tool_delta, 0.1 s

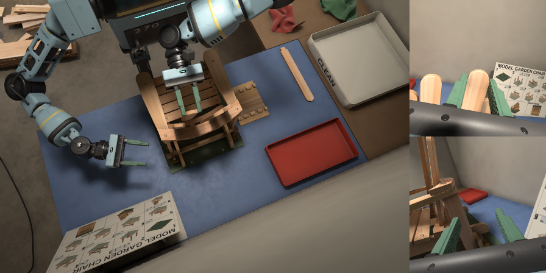R -186 936 209, 99 8 -7, -8 3 -100, 60. L -17 721 290, 24 27 -93, -96 -3 -26, 35. Base. Camera 1112, 3 96 28, 100 -3 0

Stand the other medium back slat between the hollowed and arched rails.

R500499500 L491498506500501501491 B500500500
